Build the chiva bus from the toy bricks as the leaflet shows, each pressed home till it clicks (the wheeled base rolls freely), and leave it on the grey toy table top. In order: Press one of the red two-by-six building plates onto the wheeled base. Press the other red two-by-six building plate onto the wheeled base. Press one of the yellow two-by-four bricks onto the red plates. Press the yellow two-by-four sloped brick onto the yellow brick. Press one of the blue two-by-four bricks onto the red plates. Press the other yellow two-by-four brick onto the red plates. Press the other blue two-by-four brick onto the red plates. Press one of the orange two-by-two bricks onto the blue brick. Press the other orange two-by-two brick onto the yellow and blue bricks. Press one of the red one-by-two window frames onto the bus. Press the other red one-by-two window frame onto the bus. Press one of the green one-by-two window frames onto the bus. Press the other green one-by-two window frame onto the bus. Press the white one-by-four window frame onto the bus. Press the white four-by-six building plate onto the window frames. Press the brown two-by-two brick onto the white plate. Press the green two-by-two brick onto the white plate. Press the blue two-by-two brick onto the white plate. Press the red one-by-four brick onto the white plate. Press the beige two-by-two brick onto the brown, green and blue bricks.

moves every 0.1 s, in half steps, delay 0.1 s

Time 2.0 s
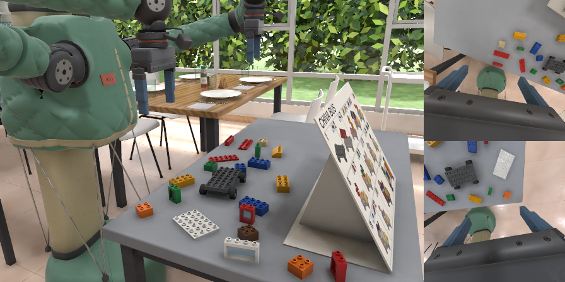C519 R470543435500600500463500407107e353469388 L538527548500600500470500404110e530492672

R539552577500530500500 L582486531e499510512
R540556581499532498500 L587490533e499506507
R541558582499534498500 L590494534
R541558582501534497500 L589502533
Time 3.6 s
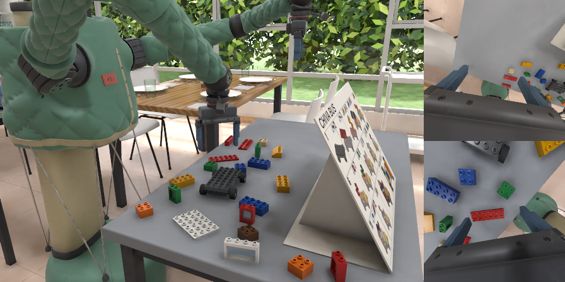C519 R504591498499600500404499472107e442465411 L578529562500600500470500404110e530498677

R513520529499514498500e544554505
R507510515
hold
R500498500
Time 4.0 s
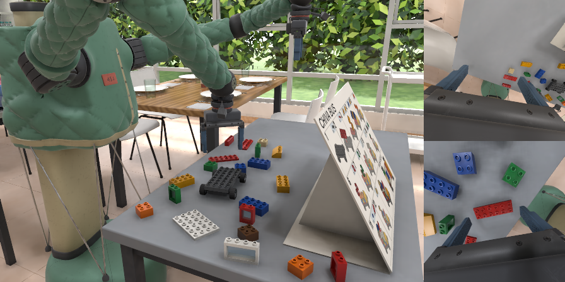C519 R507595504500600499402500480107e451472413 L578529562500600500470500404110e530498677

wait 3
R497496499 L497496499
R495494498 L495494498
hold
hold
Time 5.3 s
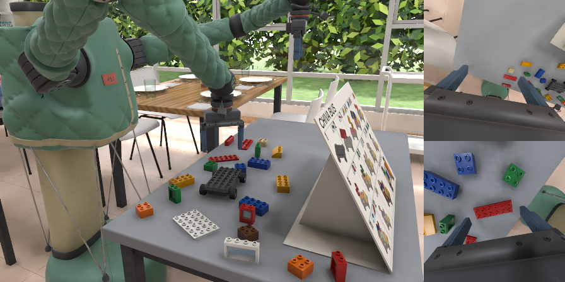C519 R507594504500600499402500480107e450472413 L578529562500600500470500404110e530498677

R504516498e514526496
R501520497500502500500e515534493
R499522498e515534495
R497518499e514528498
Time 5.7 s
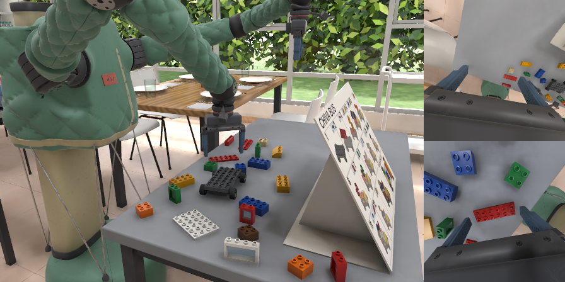C519 R508599504500600499402500480107e452475413 L578529562500600500470500404110e530498677

R498512501
hold
R498500501
R497498499500500500470
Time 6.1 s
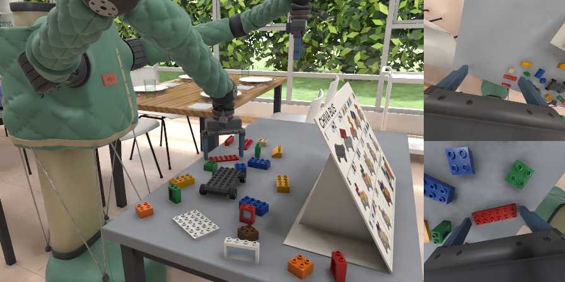C519 R508601504500600499402500480107e453478412 L578529562500600500470500404110e530498677

hold
hold
hold
hold
hold
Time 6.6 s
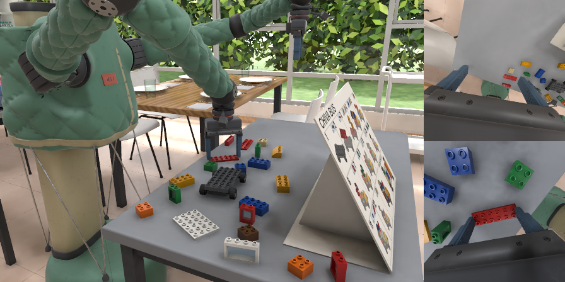C519 R508601504500600499402500480088e453478412 L578529562500600500470500404110e530498677

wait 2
R498488501
R497476499500498500500
R496464486500488500500
R495460474500478500500
R494460461502472499500
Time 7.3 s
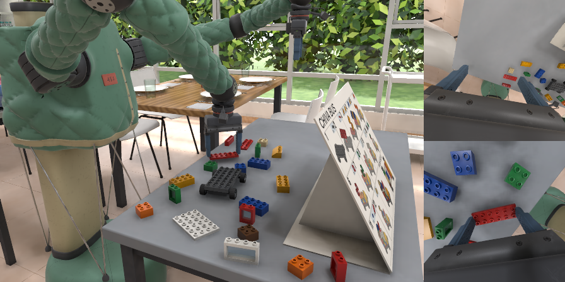C519 R508597503500600499403500477088e451476411 L578529562500600500470500404110e530498677

R490464452500468500500e455508463
R489468441500466500500e448514457
R489474435500464500500e446516458
R489482431500462500500e445518459
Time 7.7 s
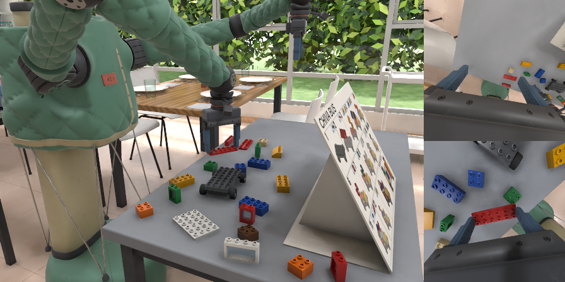C519 R506590494500600500410500456088e440475404 L578529562500600500470500404110e530498677

R490486428500462500500e445522461
R489492426498462501500e451512469
R490494428498464501500e457492482
R488498429500464500500e458494484
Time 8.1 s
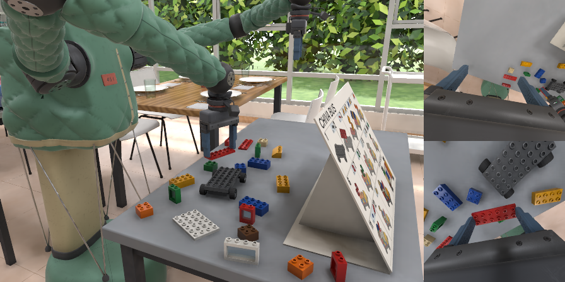C519 R504587478500600500425500434088e426478395 L578529562500600500470500404110e530498677

R488498429500464500500e455508478
R488500429498462501500e462500484
R488502429498462501500e464494488
R490500439499468498500e472502491
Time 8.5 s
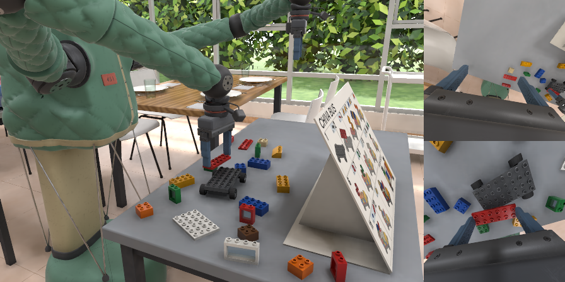C519 R502588463500600500445500416088e415477391 L578529562500600500470500404110e530498677

R492502449500474500500e476516486
R494502461498480501500
R495502474498484501500
R497500488
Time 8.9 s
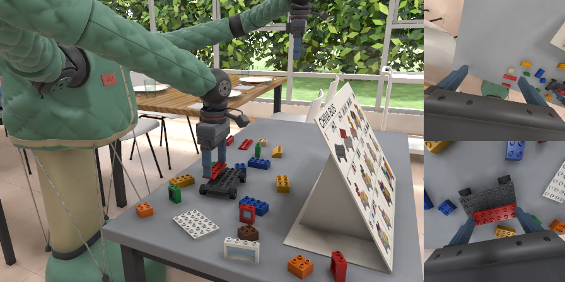C519 R501589452500600500463500407088e407478388 L578529562500600500470500404110e530498677

hold
hold
R499496503
hold
hold
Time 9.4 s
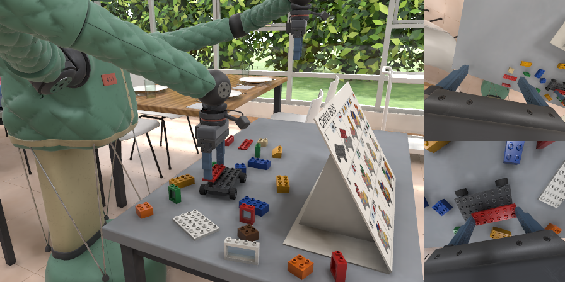C519 R501589450500600500466500406088e406478387 L578529562500600500470500404110e530498677

R499496503
R500496504
hold
R499496503
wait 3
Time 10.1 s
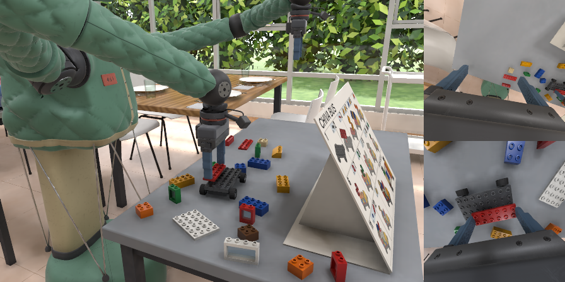C519 R501589451500600500466500406088e406478387 L578529562500600500470500404110e530498677

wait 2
R501502502
R503506501
R503508501500498500500
R501508502
R498506501
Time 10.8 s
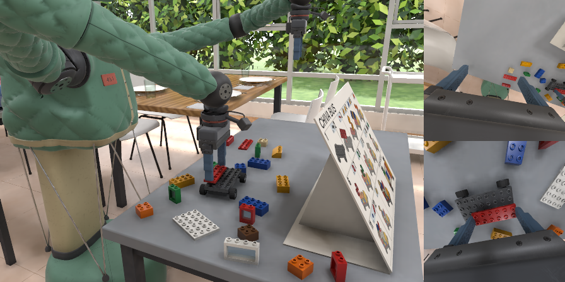C519 R501590451500600500467500406088e407479387 L578529562500600500470500404110e530498677

R498504501
hold
R501502502
R501510502
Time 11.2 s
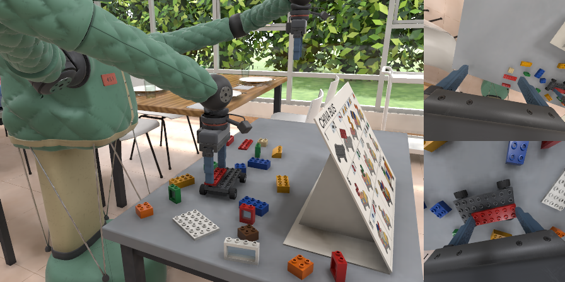C519 R501592451500600500467500406088e408479387 L578529562500600500470500404110e530498677

R498520501e528496509
R497530499e535488515
R498534501e538488516
R497532499500500500500e532500512
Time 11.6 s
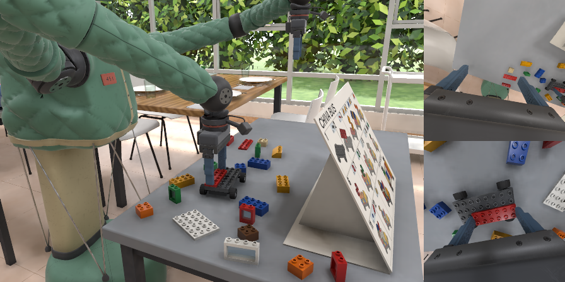C519 R502593451500600500467500406089e410477389 L577528562500600500470500404110e530497677

R497528497
R497522497
R497514497
R497506497
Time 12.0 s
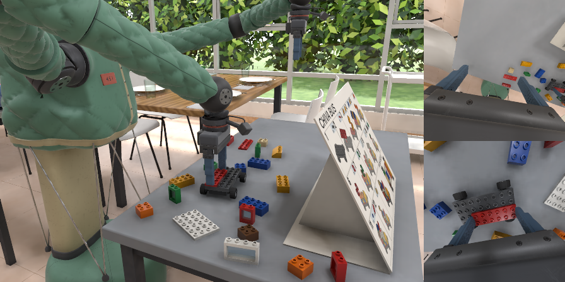C519 R502593451500600500467500406088e411475390 L578529562500600500470500404110e530498676

R497498499
hold
hold
hold
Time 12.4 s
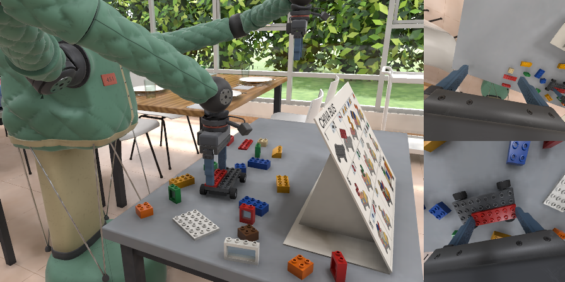C519 R502593451500600500467500406088e410475390 L578529562500600500470500404110e530498676

hold
hold
hold
hold
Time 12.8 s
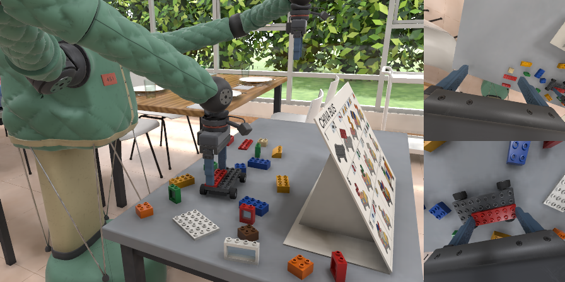C519 R502593451500600500467500406088e410475390 L578529562500600500470500404110e530498677

R496498502
hold
hold
R498498501
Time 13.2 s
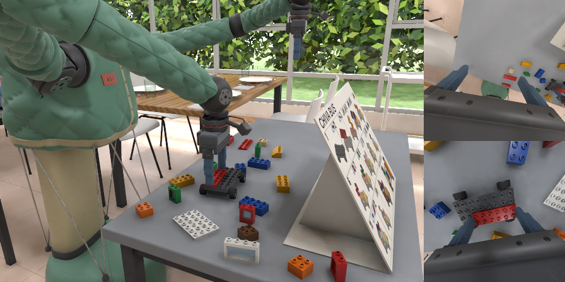C519 R502593451500600500467500406088e410475390 L578529562500600500470500404110e530498677

hold
hold
hold
R498498501500500500511
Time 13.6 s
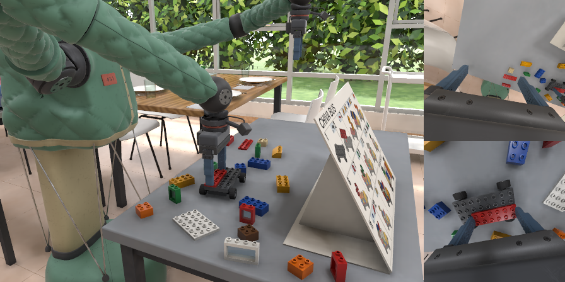C519 R502593451500600500467500406088e410475390 L578528562500600500470500404110e530498677

hold
R498500501
hold
hold
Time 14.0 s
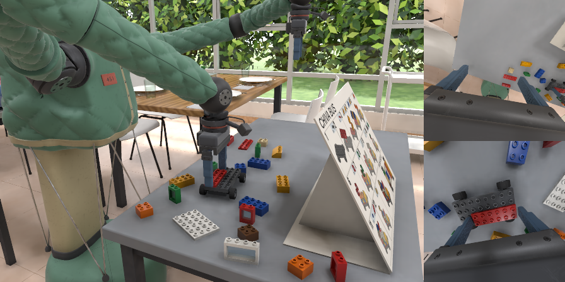C519 R502594450500600500467500406099e410475390 L578529562500600500470500404110e530498677

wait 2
R499492503
R499486503
R498478501
R501474506500500500508
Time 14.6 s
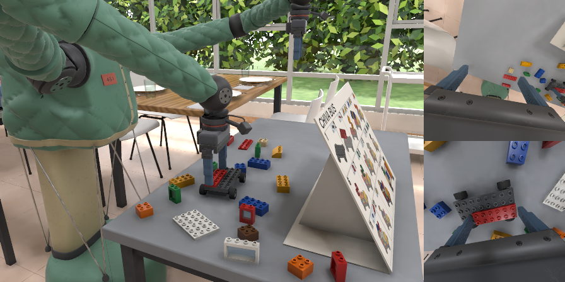C519 R502592451500600500467500406099e409474390 L578529562500600500470500404110e530498677

R508478533
R518482564
R526488589e587480542
R531490598e596482549
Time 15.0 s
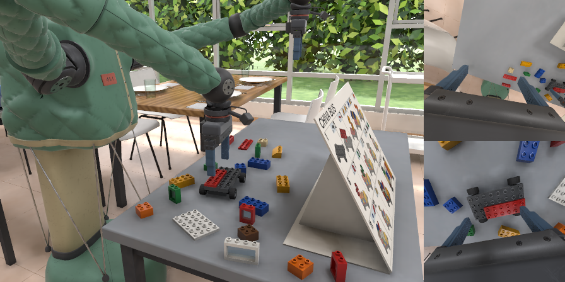C519 R504588459500600500467500406107e413471393 L578528562500600500470500404110e530498677

R531494604500502500500e601484556
R532496611e607486564
R532500611e608494570
R534502610e603498568
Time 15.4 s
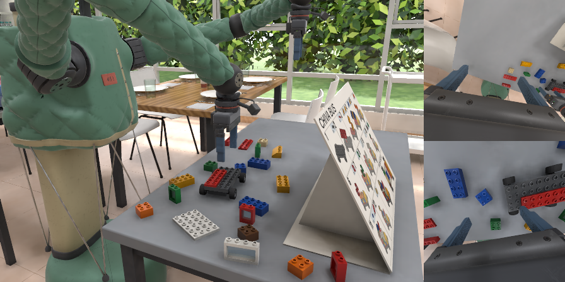C519 R511588481500600500466500406107e432466404 L578529562500600500470500404110e530498677

R533506608e595534547
R529508603e586590516
R525508592e574624493
R517504558e549600491
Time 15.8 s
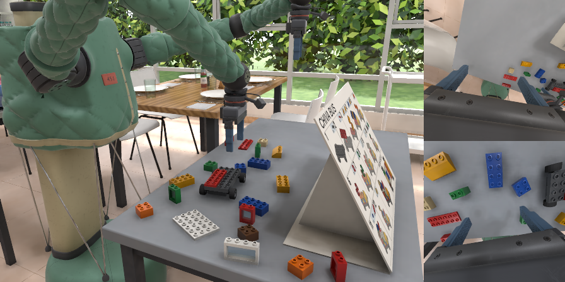C519 R518590503500600499466499406107e450471413 L578529562500600500470500404110e530497677

R504500520e519546494
Re508520499
hold
hold
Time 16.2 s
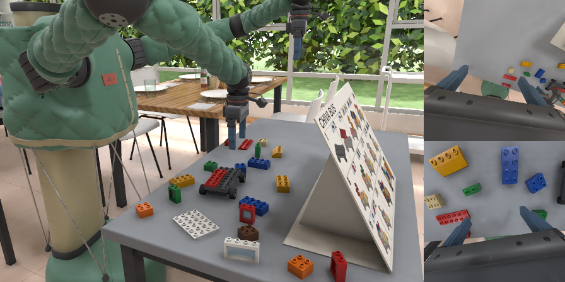C519 R519590508500600500466500406107e456482412 L578528562500600500470500404110e530497677

hold
hold
hold
R498496496
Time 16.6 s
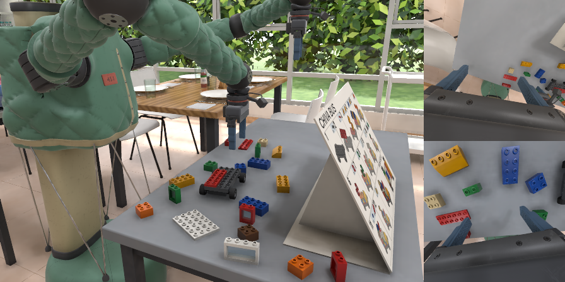C519 R520590508500600500466500406107e456482412 L578529562500600500470500404110e530498677

hold
hold
R497498499
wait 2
R497482497
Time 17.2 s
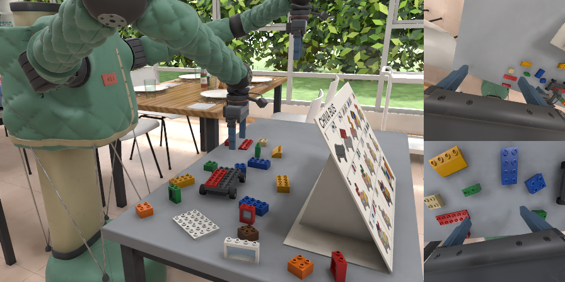C519 R520590507500600500466500406107e455482412 L578529562500600500470500404110e530498677

R496464495
R491440484
R484428468e458482475
R477426453e445488465
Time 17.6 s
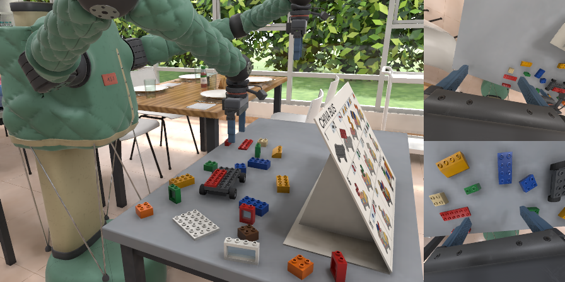C519 R519582505500600500466500406107e452479411 L578529562500600500470500404110e530497677

R475436448e444494463
R481460462
hold
hold
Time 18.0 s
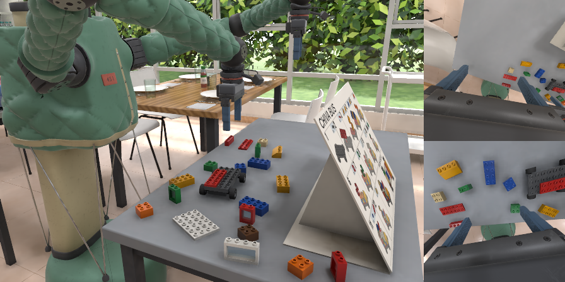C519 R515571497500600500466500406107e440475403 L577528562500600500470500404110e530498677

R501498502
hold
hold
hold
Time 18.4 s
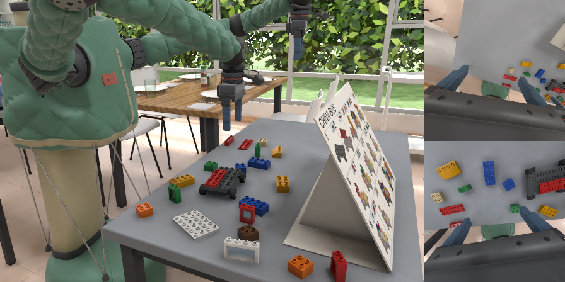C519 R515571497500600500466500406107e440475403 L578529562500600500470500404110e530498677

R496496502
hold
hold
hold
hold
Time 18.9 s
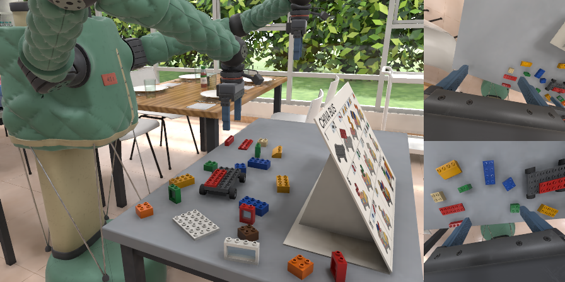C519 R515571497500600500466500406107e440475403 L578529562500600500470500404110e530498677

hold
R498496496500502500500
R499496494
R499494492499502498500
R498494490497502499500
R499492487497502499500
